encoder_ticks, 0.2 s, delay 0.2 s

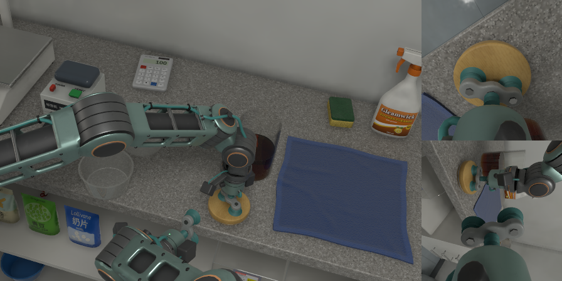R joints 122 9 62 128 51 58 75, 521 29 1104, 84 42 -34, 20 34 92, 40. L joints 113 -16 -17 57 -36 -51 37, 683 130 975, 0 0 -100, 0 100 0, 0. Torso joints 711. Camera 181 -504 1981, 40 59 -71, 87 -49 8
3435,2147,2751,3504,2624,2711,2900,40,3335,1867,1859,2696,1643,1464,2474,0,711

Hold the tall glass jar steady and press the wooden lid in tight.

3424,2118,2753,3479,2649,2720,2935,40,3376,1866,1847,2701,1590,1440,2511,0,711
